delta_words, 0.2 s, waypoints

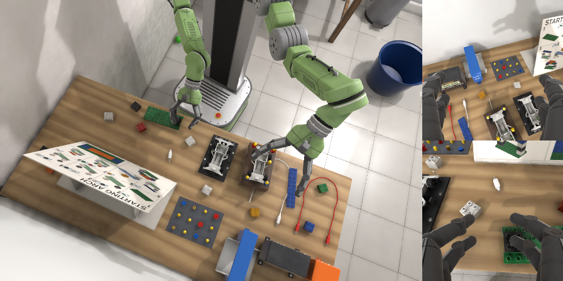R -61 1036 451, -22 70 -68, -95 0 30, 49, tips 18 -33 147, 18 33 146, -18 33 145, -18 -33 147. L 217 725 177, -46 72 -52, -75 0 66, 126, tips 18 74 147, 18 -74 147, -18 -74 147, -18 74 147. Base. Camera 1088, 5 94 34, 100 -5 0

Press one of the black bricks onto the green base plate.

R down 14 away 2 tipaway 0 close 1t500500500i500500500m500500501r500500500 L tipaway 0i500500500m500500500r500500500 B500500500
